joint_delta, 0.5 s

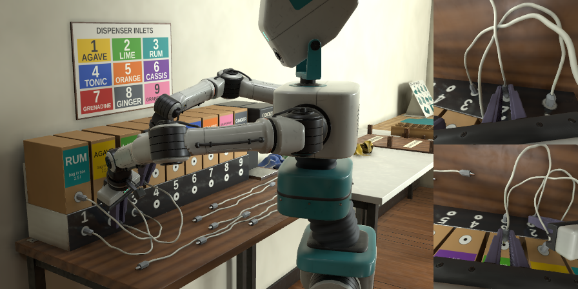R joints 102 2 -103 77 -100 83 -84, 563 9 1007, 40 -14 -91, 34 94 0, 16. L joints 89 34 -108 79 -78 42 -156, 608 97 902, 29 -44 -85, 33 88 -34, 16. Torso joints 397. Base. Camera -105 1463 1451, 28 -94 -21, -96 -28 -1

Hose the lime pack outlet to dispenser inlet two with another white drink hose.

R498500500496500498497484 L490474513453516511475484
